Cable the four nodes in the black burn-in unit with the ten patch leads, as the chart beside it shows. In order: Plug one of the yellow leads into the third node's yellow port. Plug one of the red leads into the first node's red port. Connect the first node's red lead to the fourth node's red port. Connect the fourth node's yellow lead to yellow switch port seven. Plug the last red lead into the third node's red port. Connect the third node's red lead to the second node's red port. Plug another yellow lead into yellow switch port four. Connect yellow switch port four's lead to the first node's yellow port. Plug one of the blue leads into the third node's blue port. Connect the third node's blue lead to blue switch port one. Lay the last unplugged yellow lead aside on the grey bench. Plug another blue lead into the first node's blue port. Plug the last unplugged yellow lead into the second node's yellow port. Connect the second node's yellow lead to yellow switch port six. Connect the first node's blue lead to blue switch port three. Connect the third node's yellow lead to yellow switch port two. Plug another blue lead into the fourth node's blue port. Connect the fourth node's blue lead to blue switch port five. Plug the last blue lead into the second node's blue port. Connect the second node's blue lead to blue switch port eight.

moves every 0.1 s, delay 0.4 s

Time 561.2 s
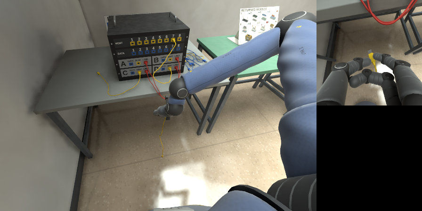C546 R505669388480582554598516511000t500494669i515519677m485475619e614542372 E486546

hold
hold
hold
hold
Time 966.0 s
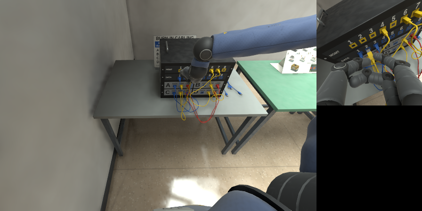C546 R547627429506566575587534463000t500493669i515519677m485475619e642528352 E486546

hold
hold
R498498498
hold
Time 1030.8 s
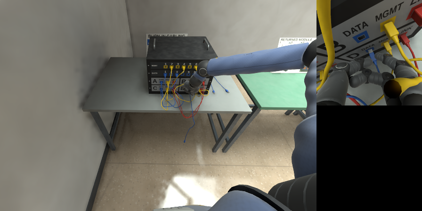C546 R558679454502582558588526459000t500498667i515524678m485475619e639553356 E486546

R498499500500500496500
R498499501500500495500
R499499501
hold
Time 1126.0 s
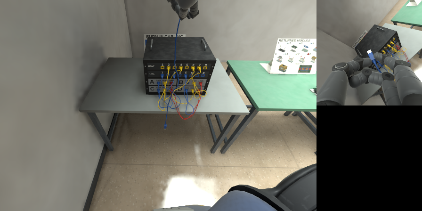C546 R519530395511556582560562449000t500495669i515521678m485475619e605439307 E486546

hold
hold
hold
hold
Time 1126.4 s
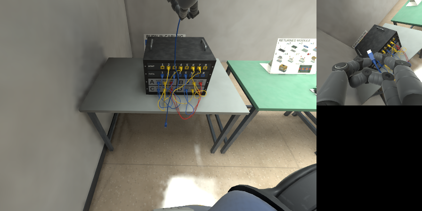C546 R519530395511556582560562449000t500495669i515521678m485475619e605439307 E486546

hold
hold
hold
hold
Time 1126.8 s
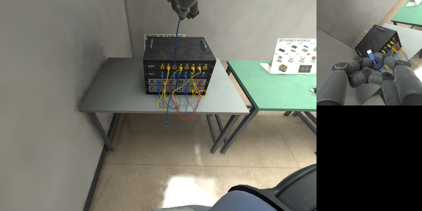C546 R519530395511556582560562449000t500495669i515521678m485475619e605439307 E486546

hold
hold
hold
hold
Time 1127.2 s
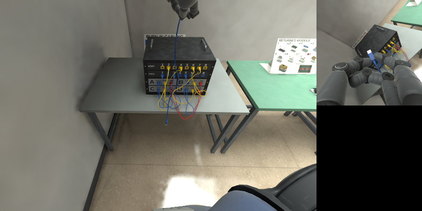C546 R519530395511556582560562449000t500495669i515521678m485475619e605439307 E486546

hold
R500503499499500500500
R502508500
R505515500499500501500
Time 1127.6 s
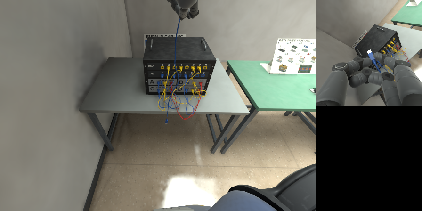C546 R519530395511556582560562449000t500495669i515521678m485475619e605439307 E486546

R507520500
R508523501e508511512
R508524501e506511513
R508525501498499500500e512514514
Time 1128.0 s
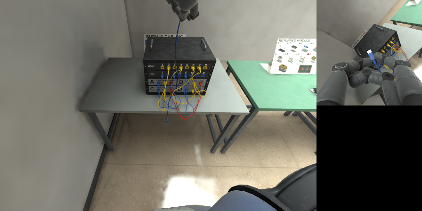C546 R519532395511557581560561449000t500495669i515521678m485475619e606440309 E486546

R508528501496498501500e518519516
R511534501495498502500e522524517
R514539502495499502500
R515544503495498501500
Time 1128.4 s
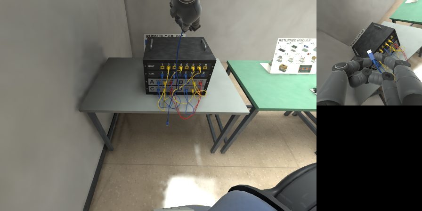C546 R523542396511558581560561448000t500495669i515521678m485475619e607443313 E486546

R515546503496498500500e523532523
R515547502496498500500e521532522
R515548502496497499500e522535522
R516549502496497499500e523537521
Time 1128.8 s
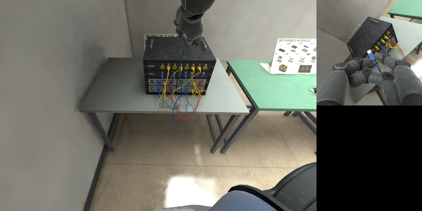C546 R528557397508563577560559446000t500495669i515521678m485475619e614451320 E486546

R516550502496497498500e521538520
R515550502496497497500e519539520
R513549502496496497500e518540519
R512550502497496496500e516539520
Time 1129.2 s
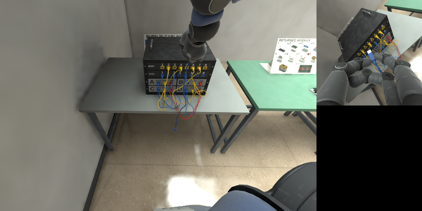C546 R535578399505568573562556444000t500495669i515521678m485475619e621464330 E486546

R513550502498496496500e512539519
R512550504499496495500e511539519
R511548506500495494500e509539519
R510545508501495494500e505539518
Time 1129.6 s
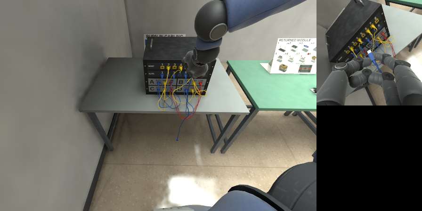C546 R541600400505572569566550444000t500495669i515521678m485475619e626478338 E486546

R509541509502495493500e507538516
R507537511503495493500e514549514
R506535512503495494500e524559509
R506533513503496495500e531566503
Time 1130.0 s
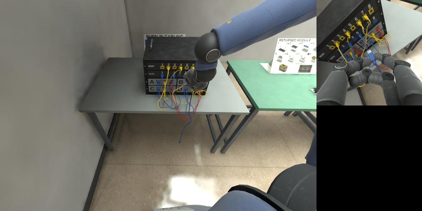C546 R547622403506573568573543448000t500495669i515521678m485475619e628492348 E486546

R506531515503497496500e533566497
R505528517502498498500e533563492
R503523517502498499500e532556488
R502518514e527545488
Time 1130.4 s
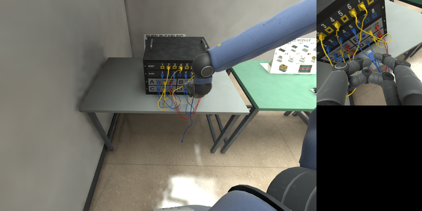C546 R551640408508570571581537454000t500495669i515521678m485475619e630511355 E486546

R500512511501499500500e522537487
R499508510e518529487
R500507511e515521490
R499505511e509510493
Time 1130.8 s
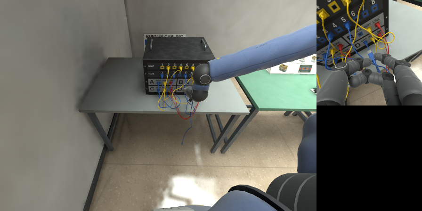C546 R553653415509568573584534458000t500495669i515521678m485475619e640535354 E486546

R499504510
R498502508
R499501505
R499499502
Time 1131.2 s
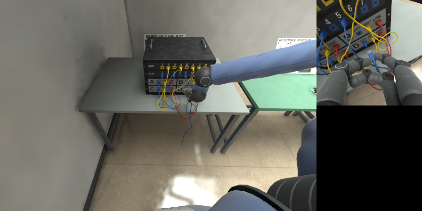C546 R553658421509568573584534458000t500495669i515521678m485475619e645546352 E486546

hold
hold
hold
hold
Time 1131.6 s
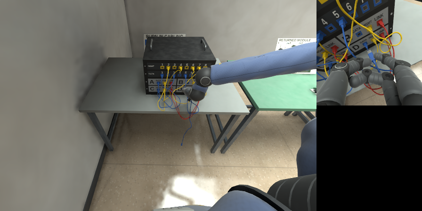C546 R554660425508568573584534459000t500495669i515521678m485475619e645548352 E486546

R498498499
R497498499
hold
hold
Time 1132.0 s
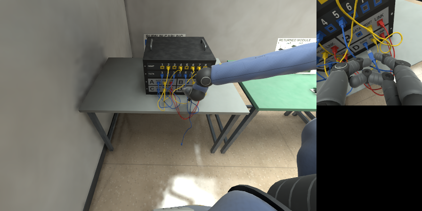C546 R554660425508567573584535459000t500495669i515521678m485475619e646548351 E486546

hold
R499499508
R498499518
R498499526500501500500
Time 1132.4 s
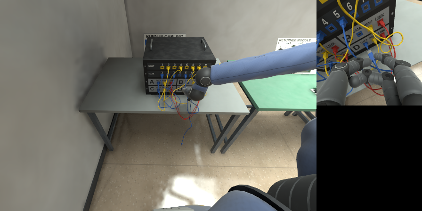C546 R553660425508567573584535459000t500495669i515521678m485475619e645548352 E486546

R497499528
R497499526e494499507
R498499523500500500500
R498498519
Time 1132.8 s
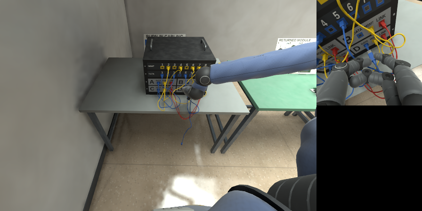C546 R553661430508567573584535459000t500495669i515521678m485475619e644548353 E486546

R497498516500500500500
R497498509
hold
hold
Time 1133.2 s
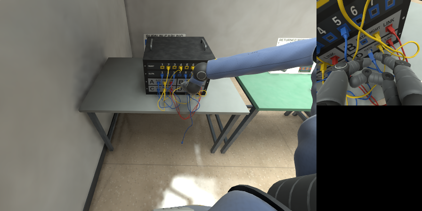C546 R552661441509568573584534458000t500495669i515521678m485475619e641547355 E486546

hold
hold
R500499499
hold
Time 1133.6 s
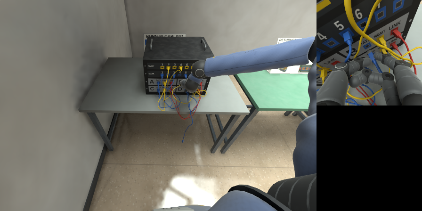C546 R552661446509568573584534458000t500495669i515521678m485475619e639547357 E486546

hold
hold
hold
hold
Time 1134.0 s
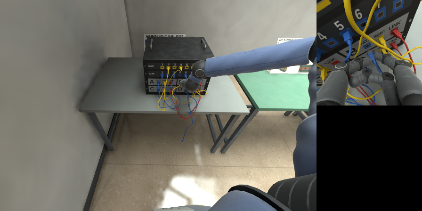C546 R552661446509568573584534458000t500495669i515521678m485475619e639547357 E486546

hold
hold
hold
hold
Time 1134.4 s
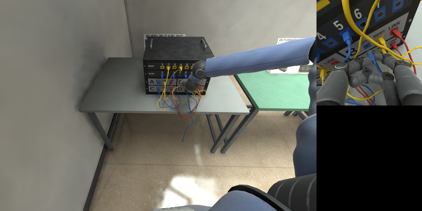C546 R552661446509568573584534458000t500495669i515521678m485475619e639547356 E486546

hold
R500497505
R501497510499500500500
R501497507
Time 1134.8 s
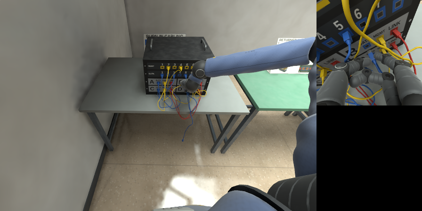C546 R552661446509568573584534458000t500495669i515521678m485475619e639547356 E486546

hold
hold
R499498499
hold
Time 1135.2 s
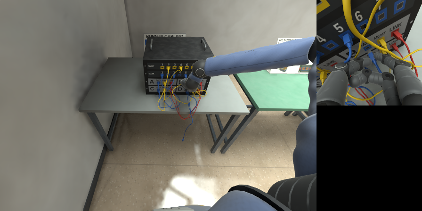C546 R552661448509568573584534458000t500495669i515521678m485475619e639547357 E486546

hold
hold
hold
R499498500
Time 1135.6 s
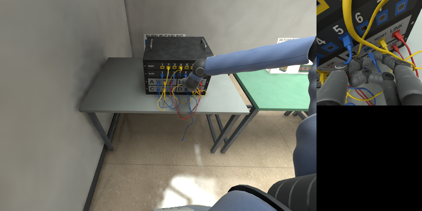C546 R552661449509568572584534458000t500495669i515521678m485475619e639547357 E486546

R499498502
R499499503
R498499502501500501500
R498499501
R499498501
R500498501500500501500
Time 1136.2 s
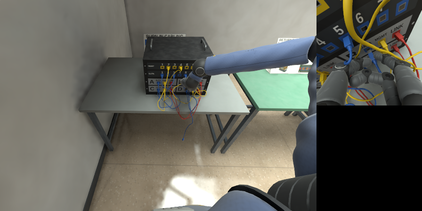C546 R552661450509568573584534458000t500495669i515521678m485475619e639547357 E486546

R500498501500500502500
R500499501500500502500
R499499501
R499499501500500499500
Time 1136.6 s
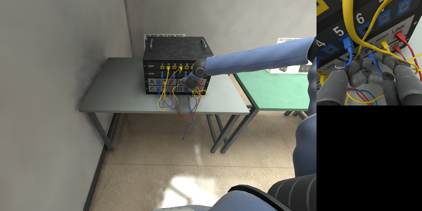C546 R552661451508568573584535458000t500495669i515521678m485475619e639548357 E486546

R499499501500500497500
R498499501500500496500
R498499501499500496500
R499499501500500497500
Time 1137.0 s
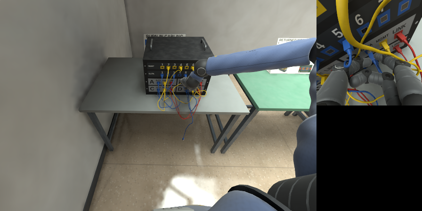C546 R552661452507568573583537458000t500495669i515521678m485475619e640548356 E486546

R499499501500500499500
R500498501500501502500
R500498501500501503500
R500498502500500502500
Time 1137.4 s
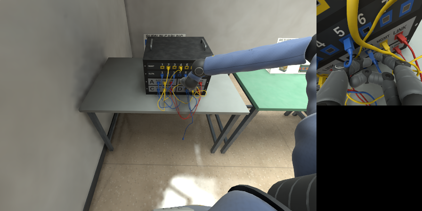C546 R552661452510568573585533458000t500496669i515522678m485475619e638548358 E486546

hold
hold
R499499501
R499499502
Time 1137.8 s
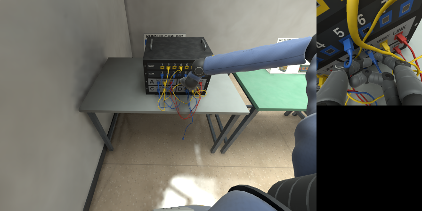C546 R552661452509568573584534458000t500496668i515522678m485475619e638548358 E486546

R499498504
R499498506
hold
hold
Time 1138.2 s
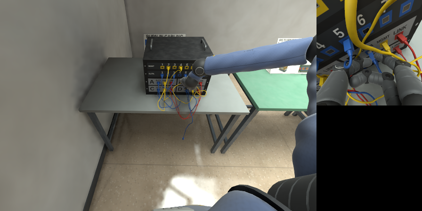C546 R552661452509568573584535458000t500496668i515522678m485475619e639548357 E486546

hold
hold
hold
R499498504
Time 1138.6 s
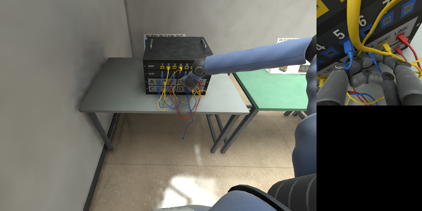C546 R552661454509568573584535458000t500496668i515522678m485475619e638548358 E486546

R499498506
hold
hold
hold
